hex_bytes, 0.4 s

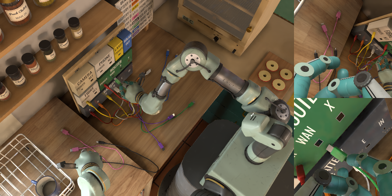R -87 1196 671, -57 48 67, 52 84 -16, 23, tips 0 28 102, 13 8 147, -13 8 146. L -198 1035 290, -28 77 58, -33 -64 69, 21, tips 0 -28 101, 12 -7 146, -11 -7 146. Base. Camera 1333, 2 89 45, 100 -2 0

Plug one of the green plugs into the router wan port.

7E582F8B0800800800D55800800800800800800800800800800800800800800800DB08008057E4800800800800800800800800800
